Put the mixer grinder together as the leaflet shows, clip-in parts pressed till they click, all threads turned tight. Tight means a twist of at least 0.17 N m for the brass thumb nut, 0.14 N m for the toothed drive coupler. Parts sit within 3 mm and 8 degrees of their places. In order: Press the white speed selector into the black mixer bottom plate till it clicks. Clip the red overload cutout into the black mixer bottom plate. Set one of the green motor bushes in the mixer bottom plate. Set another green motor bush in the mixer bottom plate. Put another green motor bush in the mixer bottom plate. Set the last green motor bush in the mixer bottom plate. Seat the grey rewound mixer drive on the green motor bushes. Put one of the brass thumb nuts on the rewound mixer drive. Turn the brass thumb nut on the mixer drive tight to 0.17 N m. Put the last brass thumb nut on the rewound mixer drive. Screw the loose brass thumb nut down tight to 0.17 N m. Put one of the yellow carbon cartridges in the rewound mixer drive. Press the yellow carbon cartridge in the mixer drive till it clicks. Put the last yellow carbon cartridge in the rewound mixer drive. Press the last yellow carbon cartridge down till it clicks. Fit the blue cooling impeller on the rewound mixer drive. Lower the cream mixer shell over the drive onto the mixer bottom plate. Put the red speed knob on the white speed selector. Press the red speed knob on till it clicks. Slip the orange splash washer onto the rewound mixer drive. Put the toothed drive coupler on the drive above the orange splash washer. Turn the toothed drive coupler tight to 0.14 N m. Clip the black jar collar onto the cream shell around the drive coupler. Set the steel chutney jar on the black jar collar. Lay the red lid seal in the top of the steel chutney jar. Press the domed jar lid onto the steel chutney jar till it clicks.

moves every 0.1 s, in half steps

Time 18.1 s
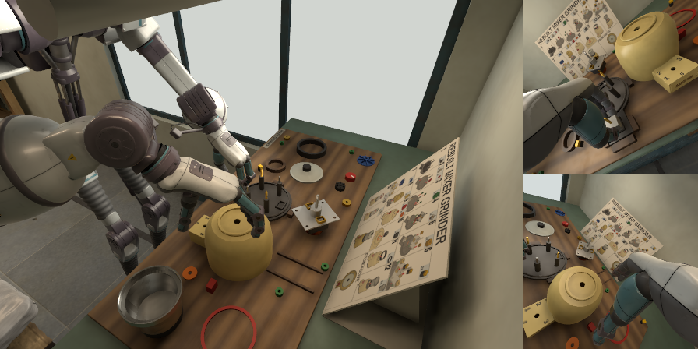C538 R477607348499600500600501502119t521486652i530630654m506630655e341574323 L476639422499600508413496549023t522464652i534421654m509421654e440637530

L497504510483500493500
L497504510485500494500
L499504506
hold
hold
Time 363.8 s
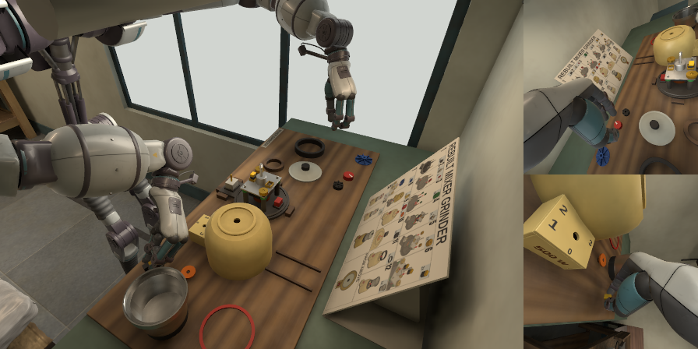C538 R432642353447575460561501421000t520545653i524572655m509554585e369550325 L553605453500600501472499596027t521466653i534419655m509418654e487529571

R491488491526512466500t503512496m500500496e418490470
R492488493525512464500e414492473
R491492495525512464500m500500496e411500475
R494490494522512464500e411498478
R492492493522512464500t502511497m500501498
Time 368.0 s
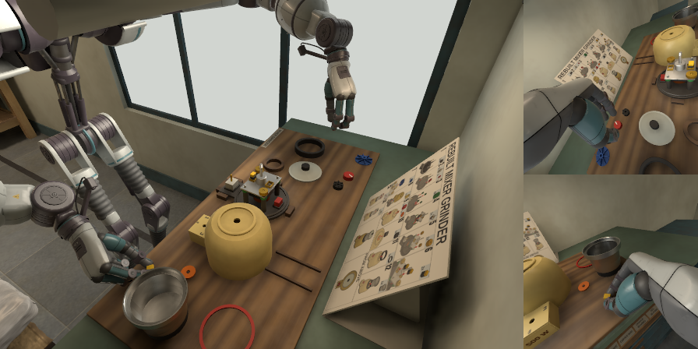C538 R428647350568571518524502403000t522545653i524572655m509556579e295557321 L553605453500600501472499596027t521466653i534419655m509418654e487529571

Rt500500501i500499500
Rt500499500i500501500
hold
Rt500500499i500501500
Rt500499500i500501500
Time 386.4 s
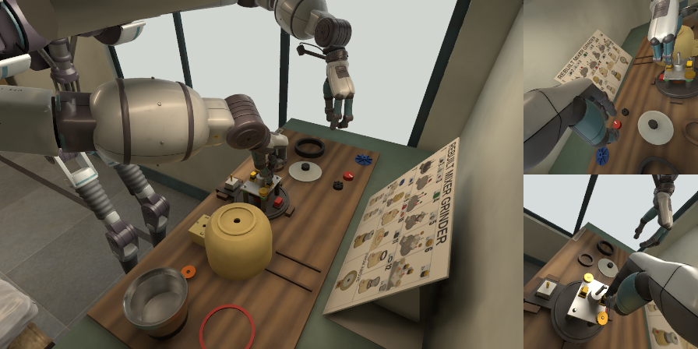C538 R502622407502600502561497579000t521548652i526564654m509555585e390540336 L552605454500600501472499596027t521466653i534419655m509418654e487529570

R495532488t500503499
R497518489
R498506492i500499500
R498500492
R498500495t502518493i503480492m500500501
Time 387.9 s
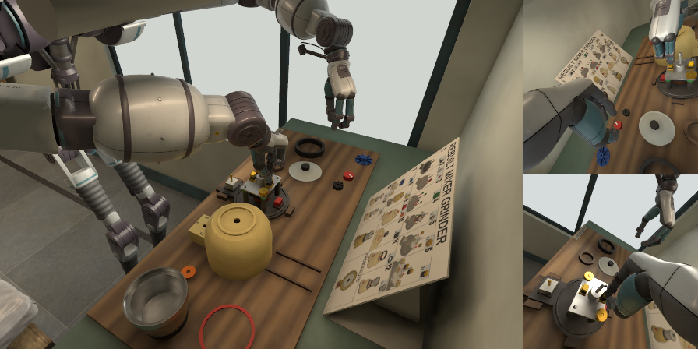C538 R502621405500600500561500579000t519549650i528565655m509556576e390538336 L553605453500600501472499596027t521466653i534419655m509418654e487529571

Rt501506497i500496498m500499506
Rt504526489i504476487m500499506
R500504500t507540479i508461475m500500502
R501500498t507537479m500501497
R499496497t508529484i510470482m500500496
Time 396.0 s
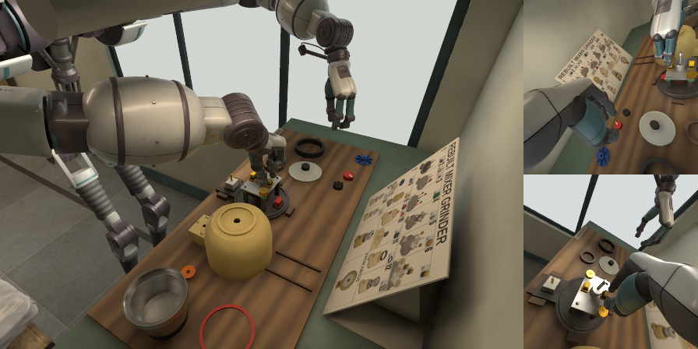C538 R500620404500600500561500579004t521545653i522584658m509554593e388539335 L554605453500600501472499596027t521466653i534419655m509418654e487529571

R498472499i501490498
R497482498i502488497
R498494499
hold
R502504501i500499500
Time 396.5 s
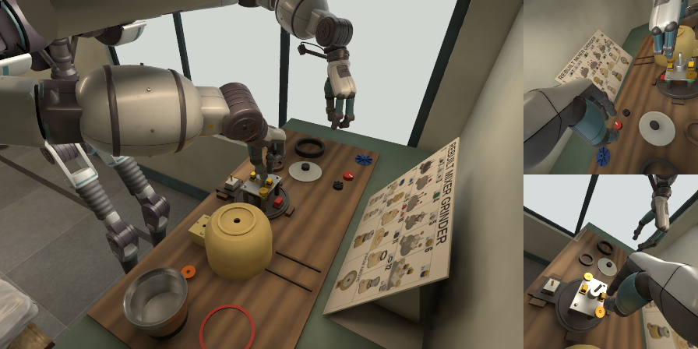C538 R500616403500600499561500579000t521545653i524572655m509554593e387535334 L553604453501600501472499596027t521466653i534419655m509418654e487529571

hold
hold
hold
hold
hold
R500506500
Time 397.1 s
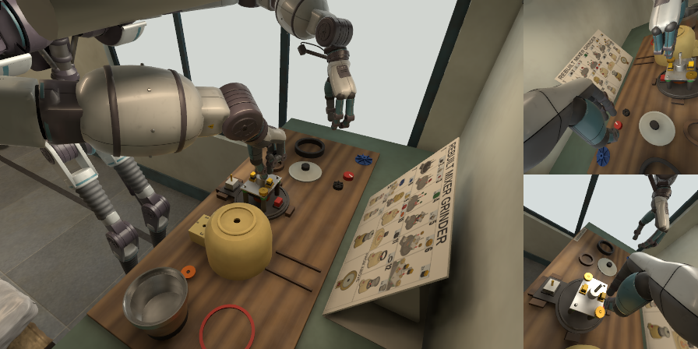C538 R500617403500600500561500579000t521545653i524572655m509554593e387535334 L553605453500600501472499596027t521466653i534419655m509418654e487529571

hold
hold
hold
hold
Le501522503
Le499538506
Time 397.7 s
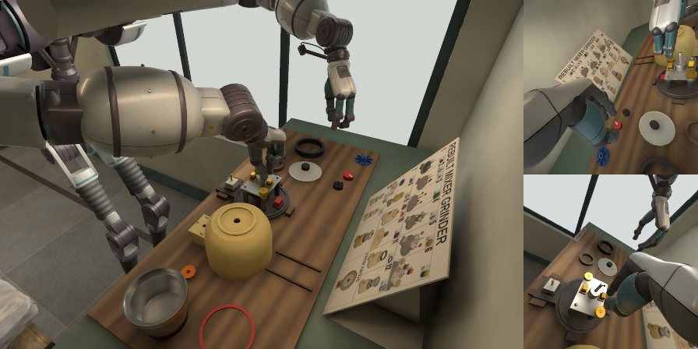C538 R500617403500600500561500579000t521545653i524572655m509554593e388535334 L553604453501600501472499596027t521466653i534419655m509418654e487530571

Le498550508
Le497548505
Le498550503
Le496550503
L498504499e497550501
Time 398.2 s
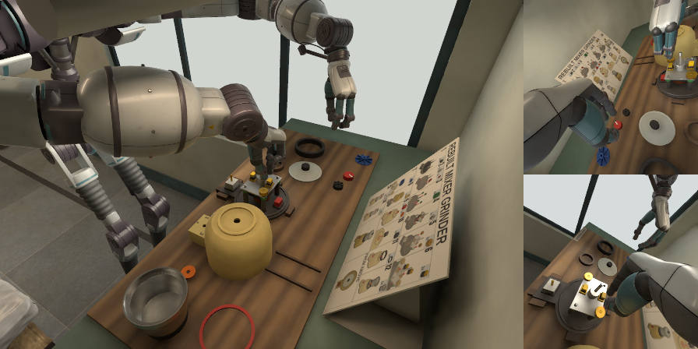C538 R500617403500600500561500579000t521545653i524572655m509554593e388535334 L553605453500600501472499596027t521466653i534419655m509418654e486542572

Le497550498
Le497552496
Le496550495
Le495550493
L501500498e493550492
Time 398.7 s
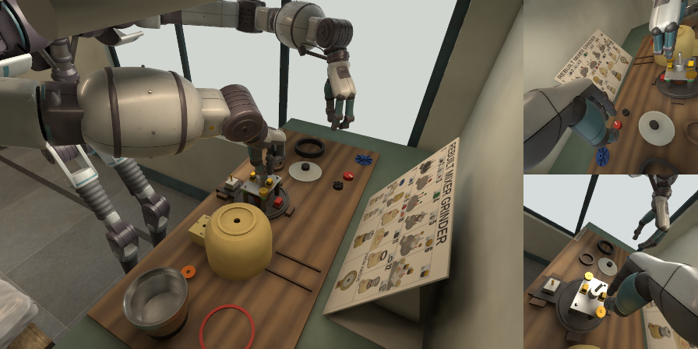C538 R500617403500600500561500579000t521545653i524572655m509554593e387535334 L553605453500600501472499596027t521466653i534419655m509418654e485555572

Le492552489
Le493554487
Le492554486
L498502499e491554483
Le491554479
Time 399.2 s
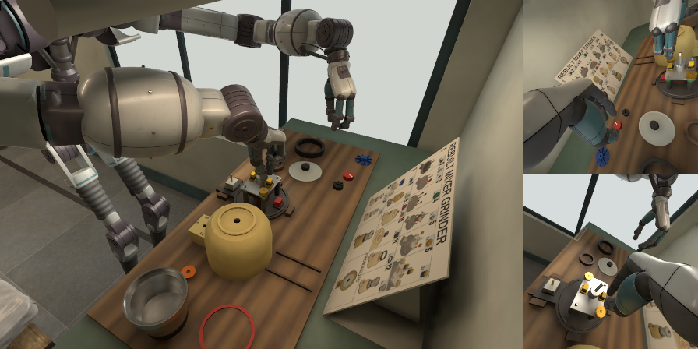C538 R500617403500600500561500579000t521545653i524572655m509554593e388535334 L553605453500600500472500596027t521466653i534419655m509418654e483568568

Le490554476
Le490554476
hold
hold
hold
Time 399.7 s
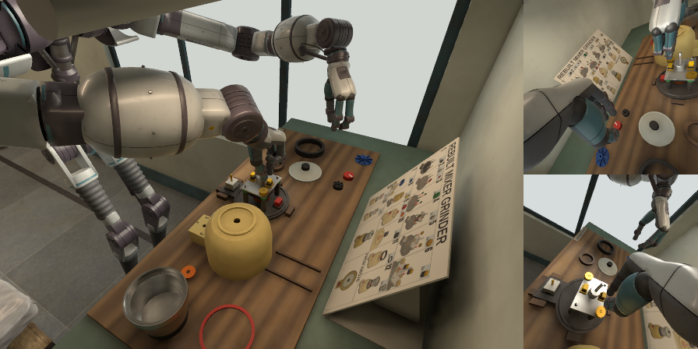C538 R500617403500600500561500579000t521545653i524572655m509554593e388536334 L553605453500600500472500596027t521466653i534419655m509418654e481578564

hold
hold
hold
R493482492500504500500 L519502506t500503501i500496500m500497501
R484464480500508500500 L541504514500498500500t500507501i500493500m500493501
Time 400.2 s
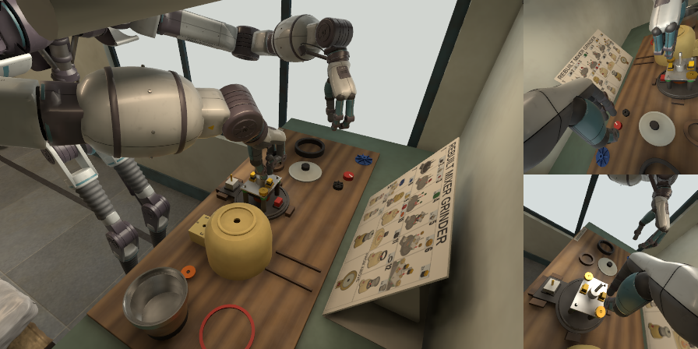C538 R500616403500600500562500579000t521545653i524572655m509554593e387535334 L554605453500600501472499596028t521466653i534418655m509417654e481577564

R466452458500514500500e449460472 L563508522t500510500i500490500m500490500
R448462441500520500500e429460463 L575516526500496500500t500511500i500489500m500489500
R433474423500528500500e410464456 L587528528500494500500t500511500i500489500m500489500
R424486414502534501500e396468456 L592540528500492500500t500511500i500489500m500489500
R421494408502540501500e387468460 L588558526t500511500i500489500m500489500
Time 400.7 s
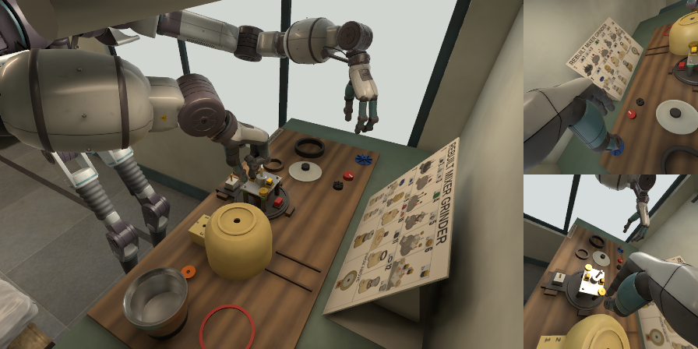C538 R487608388500600499576500565000t521545653i524572655m509554593e368526325 L573610460499600500468500595061t521482654i534401655m509401655e484576556

R421496408501542503500e389474465 L578568525499494497500
R420498409501540503500e392484472 L558574519499494497500
R423502413501536503500e396492476 L538574514
R432498421500530500500e404494483 L521558507
R441498430500522500500e417498488 L510544503502498497500
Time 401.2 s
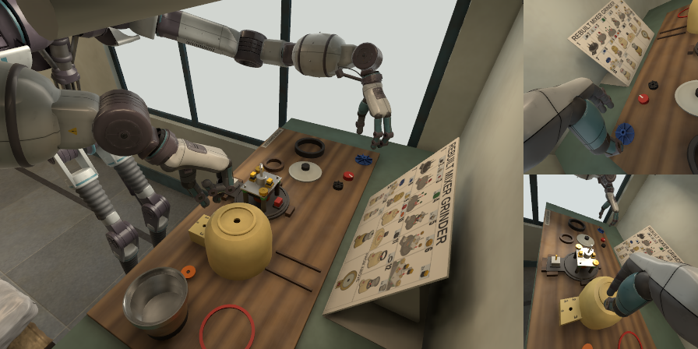C538 R469607367499600500592500539000t521545653i524572655m509554593e341522318 L587626464499600499465500594075t521489654i534394655m509394655e485578547

R452500446499516502500 L503528499
R465502460499510502500 L502514501
R482500479
R494500494499502502500
R500500500
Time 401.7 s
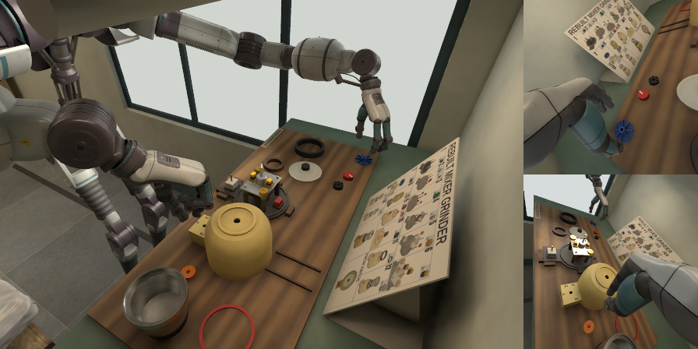C538 R460607357499600500596501529000t521545653i524572655m509554593e330523316 L587630464500600500464500593075t521490654i534394655m509394655e485580547

L500502500
hold
hold
hold
R500496500
hold
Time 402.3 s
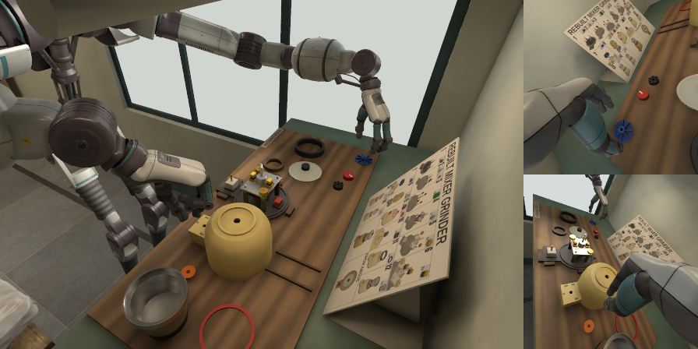C538 R460607357499600500596501528000t521545653i524572655m509554593e331522316 L587631464500600500464500593075t521490654i534394655m509394655e485580547

hold
hold
L500530500
L500558500499500502500
L498572499
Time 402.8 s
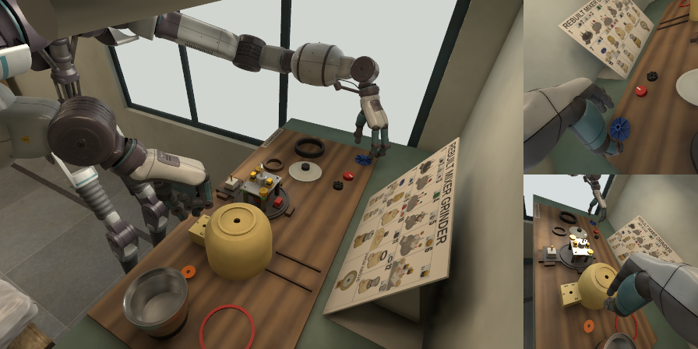C538 R460607357499600500596501528000t521545653i524572655m509554593e331522316 L587638464499600500464500593075t521490654i534394655m509394655e484582545

L501558498
L501542498
R500500500 L500530500
L500514500
hold
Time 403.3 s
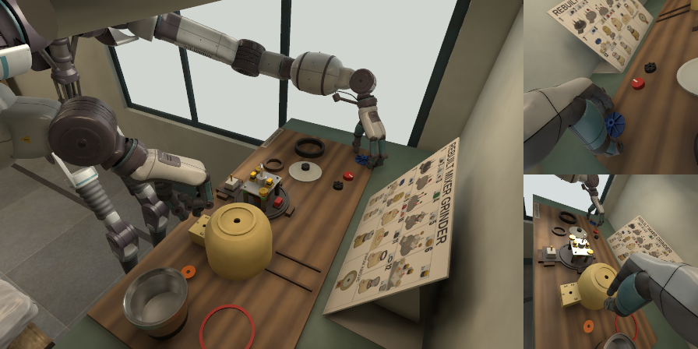C538 R460607357499600500596501529000t521545653i524572655m509554593e331522316 L588646464500600499464500593075t521489654i534394655m509394655e483585542

hold
Lt500498500i500501500m500502500
Lt500495500i500504500m500505500
hold
Lt500496500i500504500m500505500
Lt500497500i500505500m500505500
Lt500497500m500505500
Lt500497500i500505500m500505500
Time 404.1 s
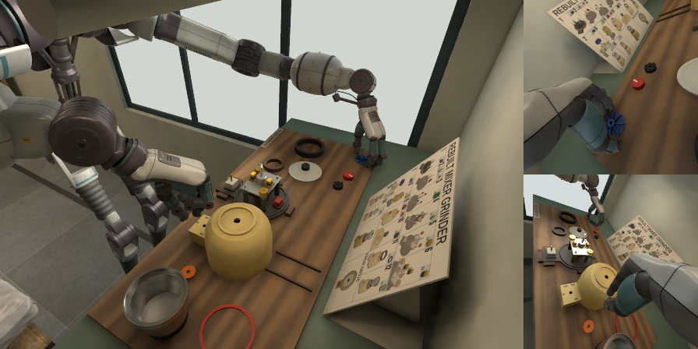C538 R460607357499600500596501529000t521545653i524572655m509554593e331522316 L588646464500600499464500593063t521484654i534400655m509400655e483585542

Lt500497500i500505500m500505500
Lt500496500i500506500m500505500
Lt500496500i500506500m500505500
Lt500496500i500506500m500505500
Lt500496500i500506500m500506500
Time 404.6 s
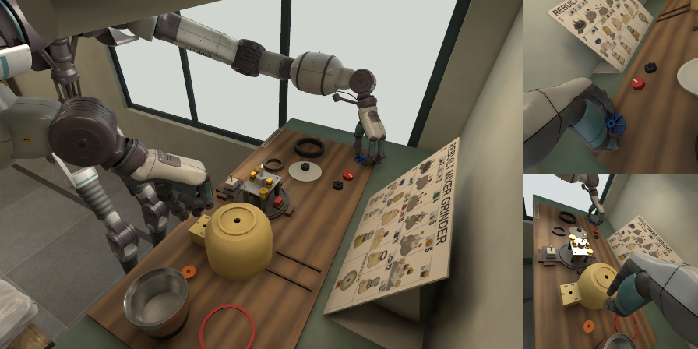C538 R460607357499600500596501529000t521545653i524572655m509554593e331522316 L588646464500600499464500593050t521479654i534409655m509407655e483585542

Lt500500499i500501500m500506500
Lm500506500
Lt500502500m500506500
Lt501494500i500505499m500502499
Lt501488499i499508499m500503498
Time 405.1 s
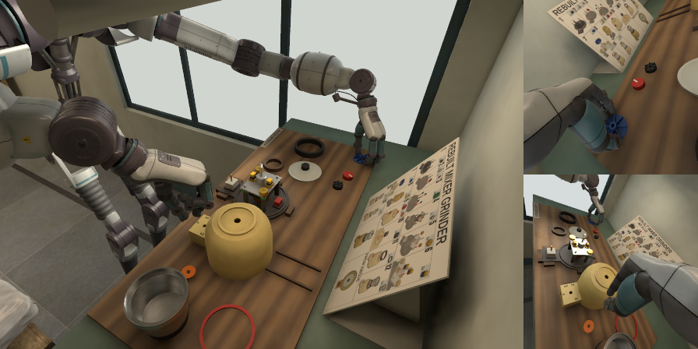C538 R460607357499600500596501529000t521545653i524572655m509554593e331522316 L588646464500600500464500593045t521478653i534411655m509414655e483585542

Lt501484498i499509499m500504498
L500498500t501486498i499507499m500506499
L498482499t501488498i500506499m500506499
L497460498
L491432495
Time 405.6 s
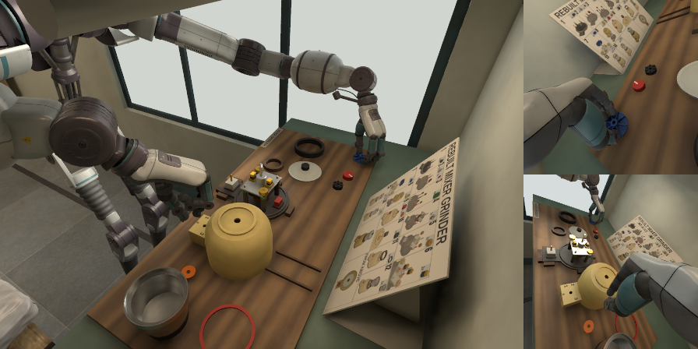C538 R460607357499600500596501529000t521545653i524572655m509554593e331522316 L587643464499600500464500593031t521469653i534416655m509418654e483585544

L481416489500498500500t501493498i499505498m500502499
L463406477t501495499i499504499m500501500
L445404467500496500500t501494499e498480545
L428410457t501492499i499505499e498482545
L419420452499496502500t501491498i499506499m500502499
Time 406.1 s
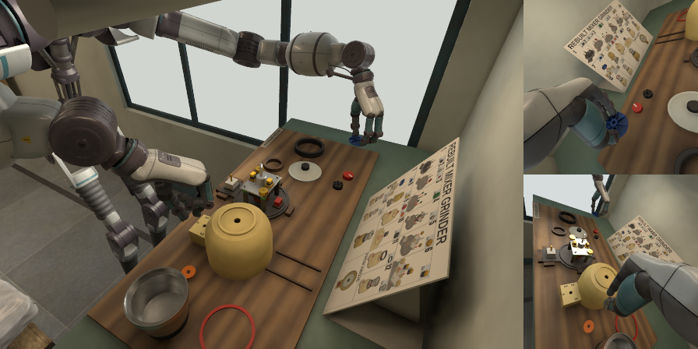C538 R460607357499600500596501529000t521545653i524572655m509554593e331522316 L577620458500600500462500593032t521469653i533416655m509418654e483580554

L409434445499496502500t501491498m500503499
L406440443499494502500
L401450440499494502500t501491498
L398460441499494502500
L394470439501496503500
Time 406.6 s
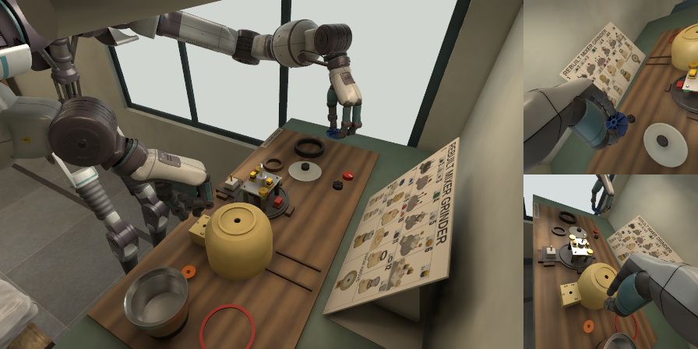C538 R460607357499600500596501529000t521545653i524572655m509554593e331522316 L553606444500600500458500591031t521469653i533416655m509419653e482580559

L394476436499496502500e499504493
L394484436499494502500
L394488436499494502500
L392494435501496503500
L392498435500496500500
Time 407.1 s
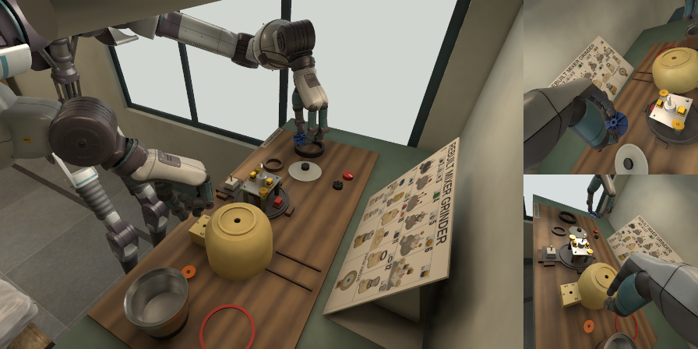C538 R460607357499600500596501529000t521545653i524572655m509554593e331522316 L526602428500600500453500589031t521469653i533416655m509419653e482583555

L392498435500496500500
L394500439499496502500
L405506445e501516457
L421516453
L445522467502498501500
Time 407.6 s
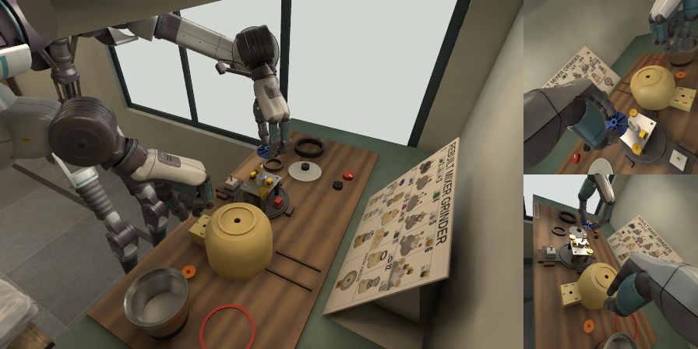C538 R460607357499600500596501529000t521545653i524572655m509554593e331522316 L501603413499600499451500587031t521469653i533416655m509419653e482588545

L464524478
L484518491t501492498m499501499
L495510497t501495499i500505499
L500502500
hold
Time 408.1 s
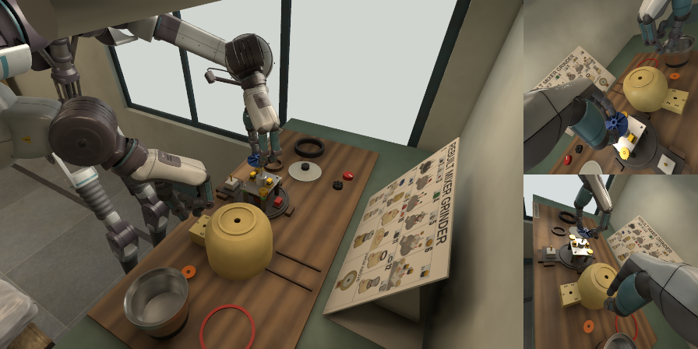C538 R460607357499600500596501529000t521545653i524572655m509554593e331522316 L496606410499600500450500587031t521469653i534416655m508418653e481590542

hold
hold
L506504501496500500500
L511508504494500499500
L509512505
L503512502497500501500
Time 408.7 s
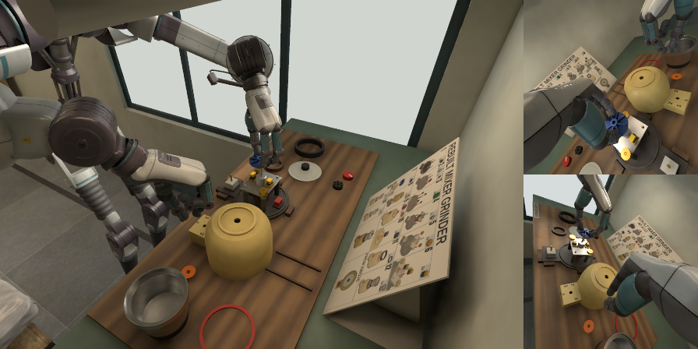C538 R460607357499600500596501529000t521545653i524572655m509554593e331522316 L498608411499600497450502587031t521469653i534416655m508418653e480591544

L500514500
L500514500
hold
hold
hold
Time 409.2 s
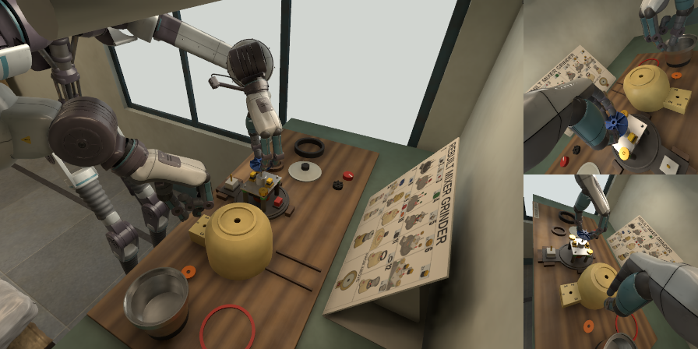C538 R460607357499600500596501529000t521545653i524572655m509554593e331522316 L498610411499600496450502587031t521469653i534416655m508419653e479592545

L500516500
L500534500
L500546500
L500542500
L500530500
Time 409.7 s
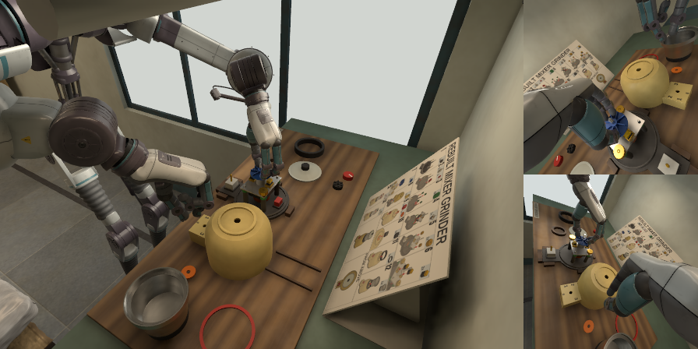C538 R460607357499600500596501529000t521545653i524572655m509554593e331522316 L498619411499600497450502587031t521469653i534416655m508419653e477596546

L500518500
hold
hold
Lt501493498i499505498
Lt501494499
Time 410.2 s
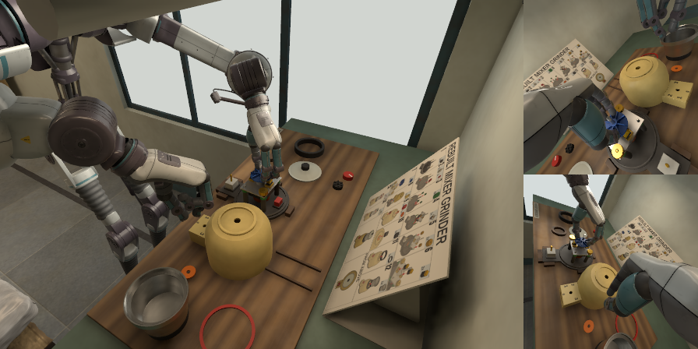C538 R460607357499600500596501529000t521545653i524572655m509554593e331522316 L498620411499600496450503587031t521469652i534416655m508419653e477597546

Lt501493499
Rt500498501i500503501m500500501 Lt501492499i499506499
Rt500486503i500517503m499501514
Rt500466504i502538503m498512538
Rt500452499i506545499m499546555
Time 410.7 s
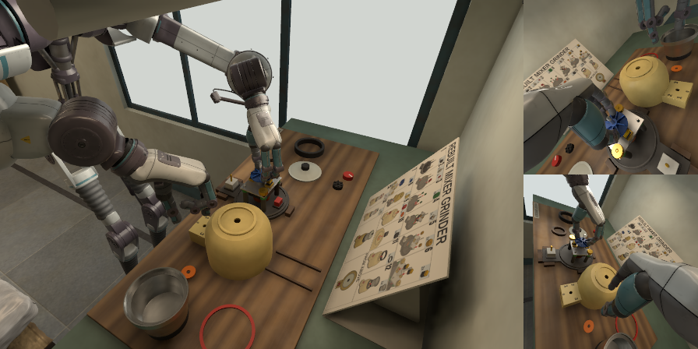C538 R460607357499600500596501529037t521522657i525599659m507559621e331522316 L498620411499600497450502587031t521469653i533416655m508419653e477597546

Rt501456495i507540495m501573544
Ri508523496m502555521
Rm502532502
Rt500496499m501512499
hold
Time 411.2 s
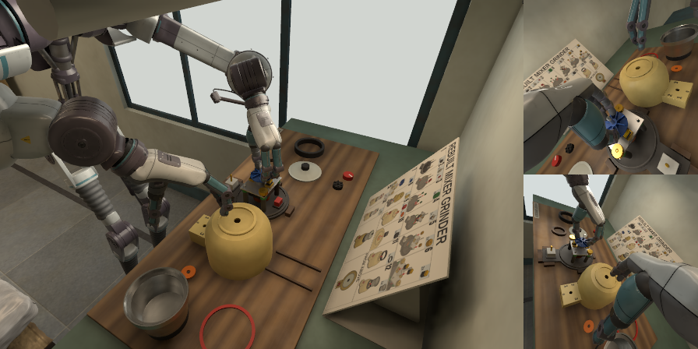C538 R460607357499600500596501529119t522486652i534630653m509629654e331522316 L498620411499600497450502587031t521469653i533416655m508419653e477597546

Rt500502501i500499501m500499501 Lt502492498m500502500
Rt500510501i500493501m500493500 Lt501494499i500504499m500499501
Rt500513501i500489501m500489500 Lt501504500i500495500m501491501
Rt500513501i500488501m500489500 Lt501514501i500486500m501483502
Rt499505500i500490500m500490500 Lt500517501i500484500m500482501
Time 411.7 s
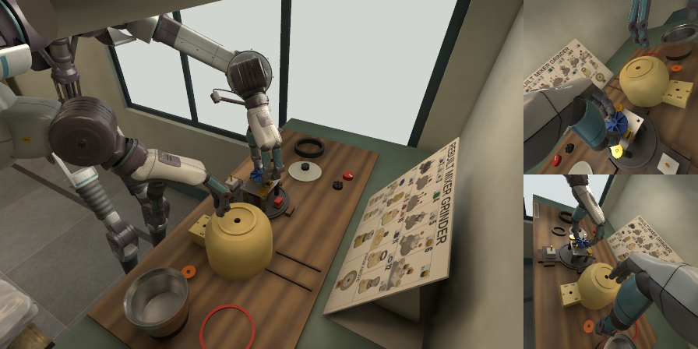C538 R460607357499600500596501529097t522500653i534617655m509618654e331522316 L498620411499600497450502587049t522476653i533407655m509407655e477597546

Rt499504500i500496500m500495500 Lt500515500i500488500m500487500
Rt500503500i500497500m500496500 Lt500506500m500495500
Rt501512500i500497500m500495500
Rt500501500i500499500m500499500
R499502513500492500500t500507500i500497500m500496500 L502484501
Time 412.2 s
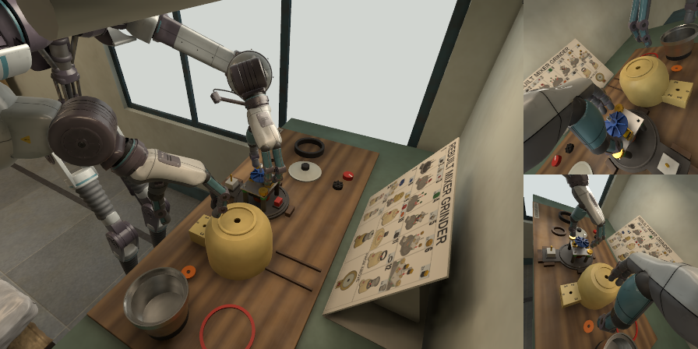C538 R460607357499600500596501529084t522507653i534612655m509611654e331522316 L498620411499600497450502587067t521486653i533399655m509398655e477597546

R498506536500482500500t500495500i500501500m500501500 L505462503
R497516558500466500500 L518436512500502500500
R498528570500450500500i500501500e536518502 L534424526501504498500e524452514
R498542570500438500500m500501500e545530502 L558422544501508498500
R500552562503432499500e553542504 L575430558502510501500
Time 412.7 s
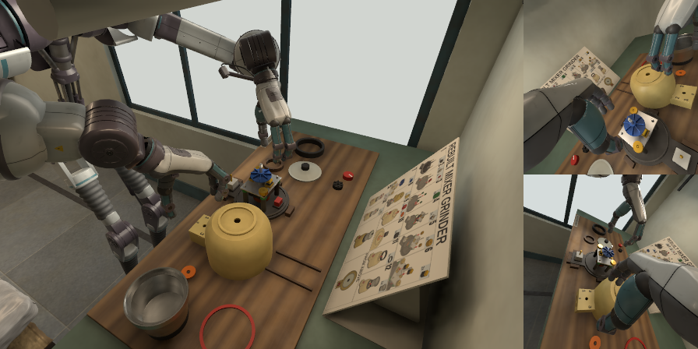C538 R459613371499600499578501563088t522504653i534612655m509612654e337526317 L506603417500600497454503589067t521486653i533399655m509398655e481588549

R499566550502434501500 L590446569502510501500
R499576538502442501500 L595462572502512501500
R499572527502456501500 L599474573502514501500
R499558513500474500500 L599482576502514501500
R500536504500488500500e519516504 L598490578501512498500
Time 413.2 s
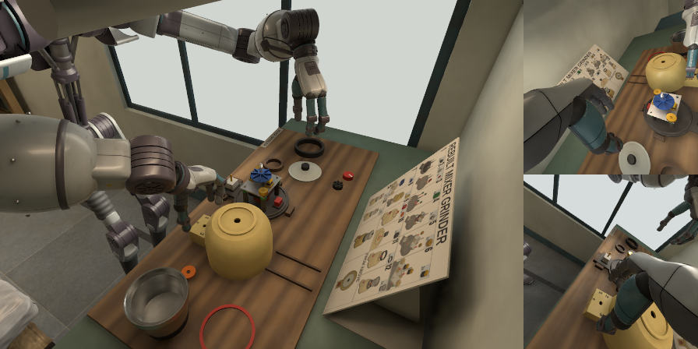C538 R459629379499600500548500588088t522504653i534612655m509612654e349539319 L530595435499600499464501593067t521486653i533399655m509398655e482578560

R499516502 L597498577501512498500
R499504502 L592500572501510498500
L584500563501508498500
L567500551501506498500
L551502540
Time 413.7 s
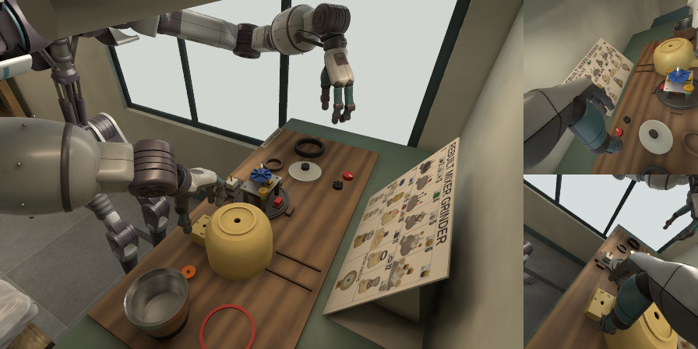C538 R459630379499600500547500588088t522504653i534612655m509612654e350539319 L551595451500600499472501596067t521486653i533399655m509398655e482575564

L532500525
hold
hold
hold
R500530500500498500500
